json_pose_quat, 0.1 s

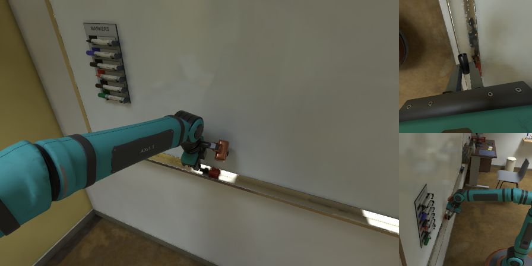R 644 129 934, 32 12 -94, 86 37 35, 17. Camera 221 -278 1432, 63 59 -52, 69 -73 1
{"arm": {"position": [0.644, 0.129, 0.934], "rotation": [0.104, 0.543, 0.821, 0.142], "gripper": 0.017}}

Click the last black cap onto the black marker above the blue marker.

{"arm": {"position": [0.604, 0.155, 0.976], "rotation": [0.167, 0.469, 0.845, 0.195], "gripper": 0.000}}
